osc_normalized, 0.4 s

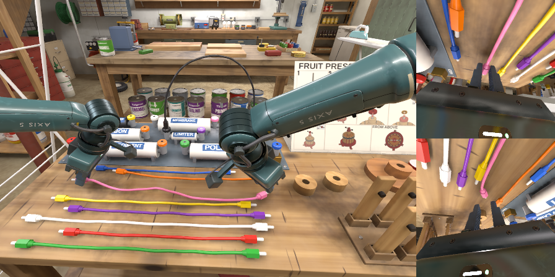R 453 -117 60, 31 -39 -87, 79 61 0, 24. L 482 347 33, -1 50 -87, -100 0 2, 16. Base. Head 2 33. Camera 118 3 404, 84 3 -55, 3 -100 0

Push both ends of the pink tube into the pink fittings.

[0.004, -0.003, -0.038, 0.101, 0.086, 0.003, 0.57, 0.000, 0.000, 0.000, 0.000, 0.000, 0.000, 1.00, 0.000, 0.000, 0.000, 0.000, 0.000]
